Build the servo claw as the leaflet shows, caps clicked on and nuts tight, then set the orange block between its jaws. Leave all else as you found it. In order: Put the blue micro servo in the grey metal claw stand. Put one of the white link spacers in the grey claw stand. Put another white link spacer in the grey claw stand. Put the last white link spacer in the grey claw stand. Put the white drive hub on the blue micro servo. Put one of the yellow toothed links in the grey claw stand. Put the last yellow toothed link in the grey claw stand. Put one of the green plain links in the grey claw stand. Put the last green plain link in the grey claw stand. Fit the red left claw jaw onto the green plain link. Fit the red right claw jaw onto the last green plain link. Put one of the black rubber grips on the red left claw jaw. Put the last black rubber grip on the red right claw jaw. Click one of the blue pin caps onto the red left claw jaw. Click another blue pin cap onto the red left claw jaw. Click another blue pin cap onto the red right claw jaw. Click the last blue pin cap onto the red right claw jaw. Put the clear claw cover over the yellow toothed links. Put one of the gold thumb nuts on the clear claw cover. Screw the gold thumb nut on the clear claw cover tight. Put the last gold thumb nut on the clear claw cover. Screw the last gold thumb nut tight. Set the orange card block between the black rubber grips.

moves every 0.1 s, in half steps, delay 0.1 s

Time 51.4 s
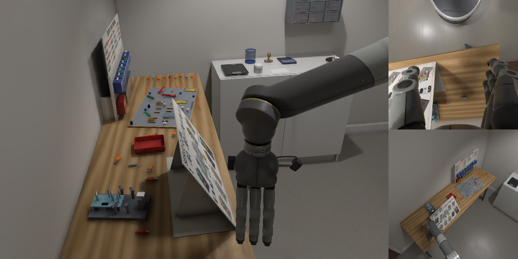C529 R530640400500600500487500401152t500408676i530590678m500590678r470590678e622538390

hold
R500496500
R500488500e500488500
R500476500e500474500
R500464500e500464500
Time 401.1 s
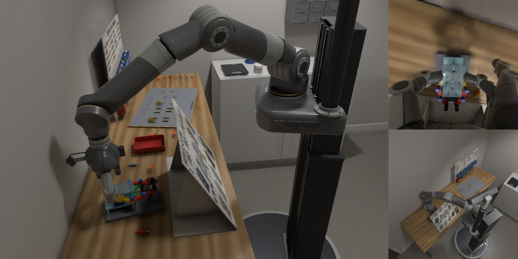C529 R426661448500600501472499596042t500466659i530596676m500532661r470596676e508545475

R500504500501500499500
R501506501503502497500
R501508501
R500508500
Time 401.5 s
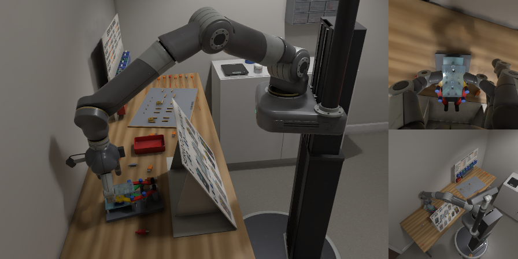C529 R426662448502600503473498596042t500466659i530596676m500532661r470596676e507546474

R500508500
R500508500
hold
hold
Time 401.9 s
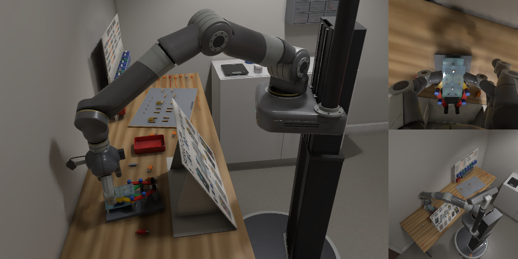C529 R426664448502600503473498596042t500466659i530596676m500532661r470596676e507547474

hold
R500502500
R500506500
R500508500
R500506500
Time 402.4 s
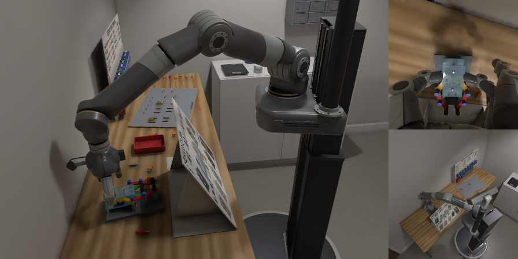C529 R426664447502600503473498596042t500466659i530596676m500532661r470596676e507548474

R501506501
R501506501
R500508500
R500508500
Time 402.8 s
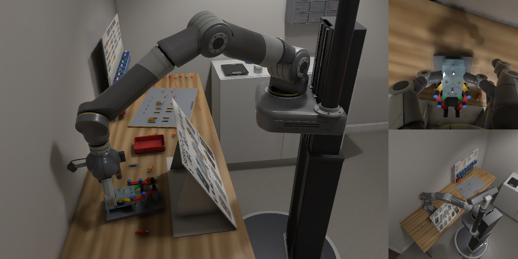C529 R426666448502600503473498596042t500466659i530596676m500532661r470596676e506548474

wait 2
Rt500505498i500499500m500493498
Rt500500501i500499500m500499500
Rt500498500i500501500m500501500
Rt500497500i500501500m500503500
Rt500495501m500505502
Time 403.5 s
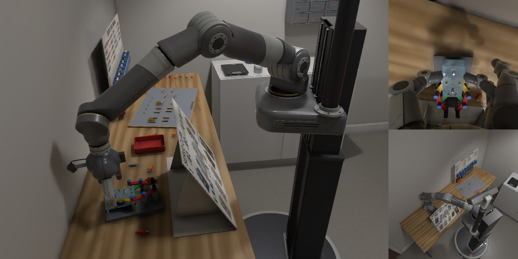C529 R426666447501600502473498596043t500466659i530595676m500532661r470596676e506549474

Rt500494504i500508496m500506505r500508496
Rt500496504i500517490r500517490
Rt500498502i500520487m500501501r500517490
R500490500i500516489m500498499r500516489
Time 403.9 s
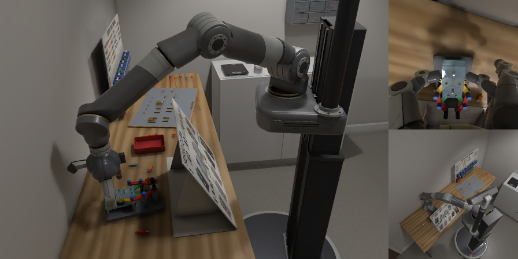C529 R426667447502600503473498596055t500460661i530603672m500539665r470603673e506549474

R500472500t500501499i500513490r500514490
R502460514500496500500t500511496i500509493m500491496r500511491
R504456537500488500500t500502499m500498500
R504468567499478501500t500503499i500501500m500496500r500500499
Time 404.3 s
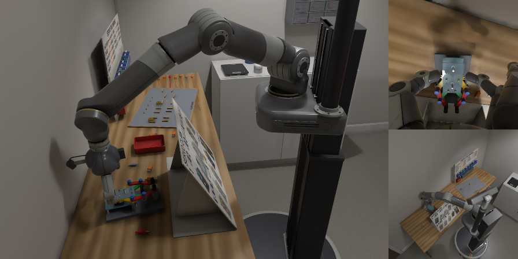C529 R426661450501600503470498595046t500464661i530623658m500533662r470623659e508543476

R507488594497470500500t500502498i500501499m500496498r500501499
R511504607499466499500t500501501m500502500
R508508609500466500500t500500501i500499501m500498498r500499501
R510508608500466500500t500499499i500503497m500494499r500501499
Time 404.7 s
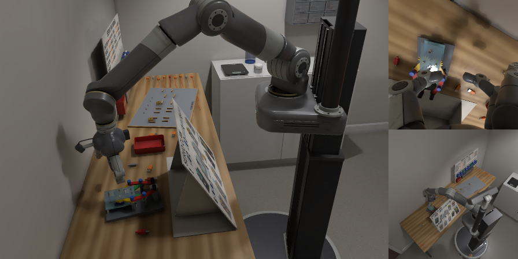C529 R427658467501600502452499588042t500466659i530622660m500531662r470624657e508535485

R511508609499466499500t500502498m500493498
R510508611499466499500t500502498r500502499
R510508611501466499500t500502499i500503497m500498499
R511508609501466499500t500505498i500502498m500494497r500497503
